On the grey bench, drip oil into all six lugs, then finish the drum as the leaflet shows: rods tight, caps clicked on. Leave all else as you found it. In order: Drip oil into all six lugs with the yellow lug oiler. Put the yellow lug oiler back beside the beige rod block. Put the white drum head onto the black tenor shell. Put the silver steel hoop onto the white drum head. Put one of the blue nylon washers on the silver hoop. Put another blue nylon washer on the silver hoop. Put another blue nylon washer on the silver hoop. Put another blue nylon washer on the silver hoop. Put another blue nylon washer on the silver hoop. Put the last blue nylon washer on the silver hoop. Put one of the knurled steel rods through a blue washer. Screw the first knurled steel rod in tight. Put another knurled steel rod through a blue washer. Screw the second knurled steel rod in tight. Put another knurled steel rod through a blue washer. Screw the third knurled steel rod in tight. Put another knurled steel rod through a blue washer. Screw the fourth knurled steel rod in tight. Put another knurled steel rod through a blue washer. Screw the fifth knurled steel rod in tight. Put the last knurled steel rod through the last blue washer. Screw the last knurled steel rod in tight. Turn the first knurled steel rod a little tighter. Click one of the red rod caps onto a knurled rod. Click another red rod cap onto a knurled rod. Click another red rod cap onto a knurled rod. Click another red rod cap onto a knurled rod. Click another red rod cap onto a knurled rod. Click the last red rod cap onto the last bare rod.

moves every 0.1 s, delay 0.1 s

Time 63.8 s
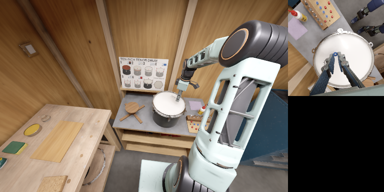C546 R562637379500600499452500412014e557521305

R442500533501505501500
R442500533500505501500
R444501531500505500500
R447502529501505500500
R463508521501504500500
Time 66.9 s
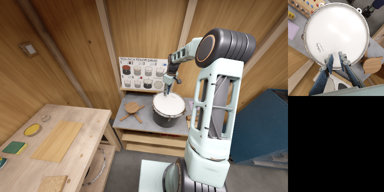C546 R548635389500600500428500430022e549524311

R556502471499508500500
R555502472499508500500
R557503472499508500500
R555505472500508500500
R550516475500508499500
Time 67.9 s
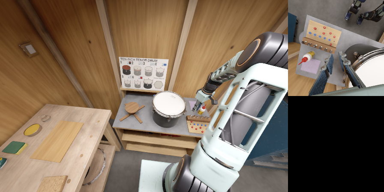C546 R600651363499600500412499453022e572526303

R520556490500508499500
R515553493501507499500
R507540497501505499500
R502526499501504499500
R500512500
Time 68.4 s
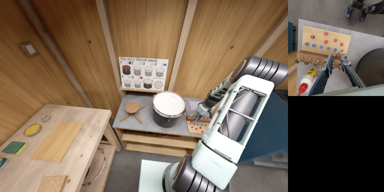C546 R611680357499600500406499466022e583542312

hold
R500500500500500500500
hold
hold
R500505500
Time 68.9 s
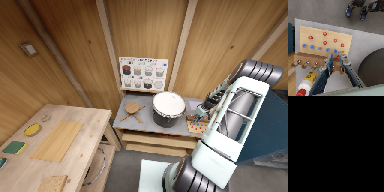C546 R611685357500600500405500468022e584544313

R500511500
R500515500
R500515500
R500513500
R500510500
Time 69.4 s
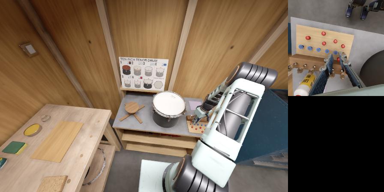C546 R611690357500600500405500468022e585548315

R500506500
hold
hold
R500499500500500500487
hold
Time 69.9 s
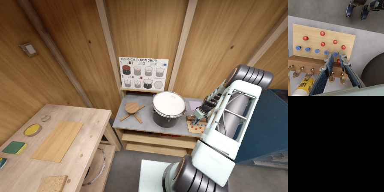C546 R611693357500600500405500468022e585550316

hold
hold
hold
R500500500500500500494
hold
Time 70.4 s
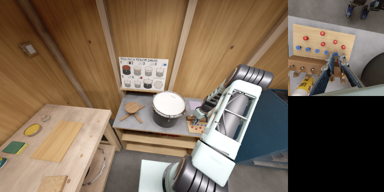C546 R611693357500600500405500468014e585550316

hold
R500491500
R500480501
R497463503500502500500
R493451507500505500500
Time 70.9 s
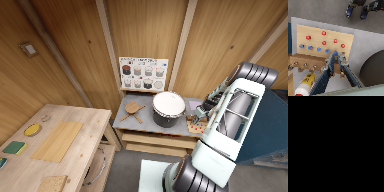C546 R611689358500600501405500468014e584547315

R486445515499507500500
R479447521499507501500
R476450527499507501500
R474450528500508500500
R474451529500507500500
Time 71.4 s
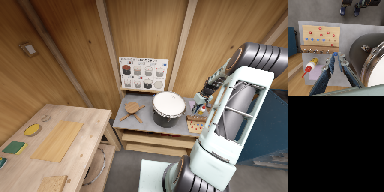C546 R601658368500600500402500481014e572532310

R473453530500507501500
R468464535500507501500
R463479539499507500500
R459491544499507500500
R457498546500507500500
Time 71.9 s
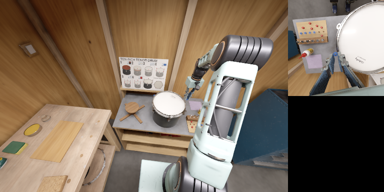C545 R586640384500600500400500493014e560528312

R457501546501508500500
R457501546501507500500
R458501546501507500500
R461501542501507500500
R471503530501505500500
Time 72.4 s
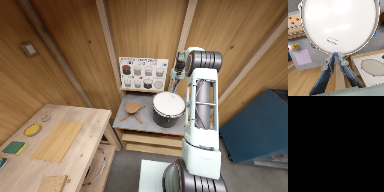C546 R561639410500600499400500508014e549542327

R483505518501503501500
R494504508
hold
hold
hold
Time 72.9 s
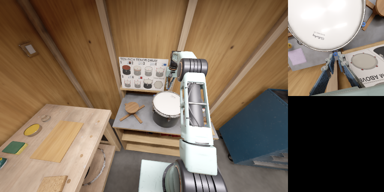C546 R555641417499600500401499512014e545551333

R501505500
R501510500
R501512499
R500511499
R500510500
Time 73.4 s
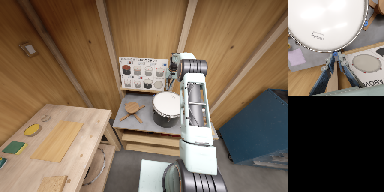C546 R555645417499600500401499512014e545552333

R500508501500500499510
R500504500500500499508
hold
hold
hold
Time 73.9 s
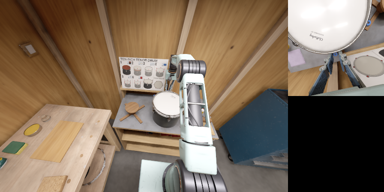C546 R555647417500600500401500512022e545553334

hold
R500491500
R502480498500502501500
R512473488500510500500
R525473476500518500500
R536484464500523500500
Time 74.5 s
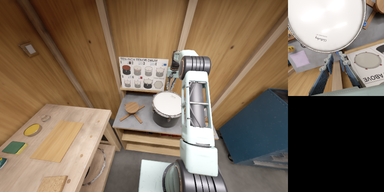C546 R558639414500600500402500522022e546548331

R544497457500525500500
R546504454500525500500
R547505453499525500500
R547505453499525500500
R546508455499526500500
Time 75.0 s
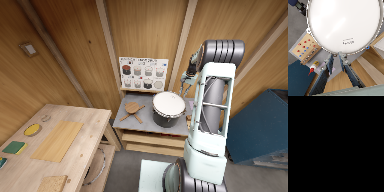C545 R582638390500600501423499563022e552531318

R541520459499525500500
R537535464500525500500
R534544467500525500500
R532546468499525500500
R532547468499525500500
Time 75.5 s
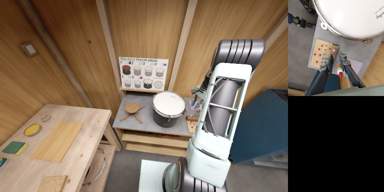C546 R603654370499600501461499592022e560530314

R531547469500525499500
R528548471500524499500
R523546476500522499500
R514539485500517500500
R505526495500511500500
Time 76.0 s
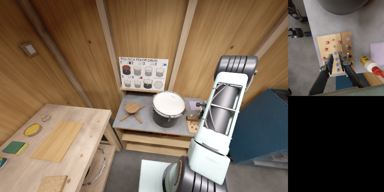C546 R617680355499600500504500600022e572542319

R500513500500505499500
hold
R500500500
hold
R500500500
R500505500
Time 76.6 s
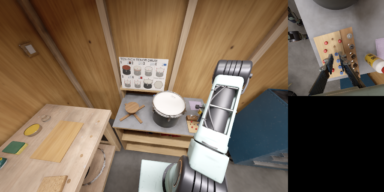C546 R618685355500600500511500599022e574547322

R500511500
R500515500
R500515500
R500513500
R500510500
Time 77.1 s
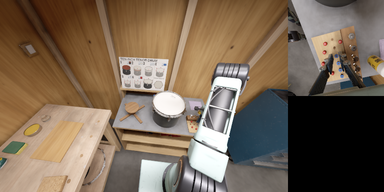C546 R618690355500600500511500599022e576551323

R500506500
hold
hold
R500499500501501500487
hold
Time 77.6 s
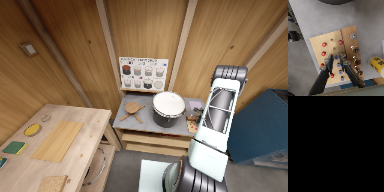C546 R618693355500600500511500599022e576553324

R500500500500500500500
hold
hold
hold
R500491500
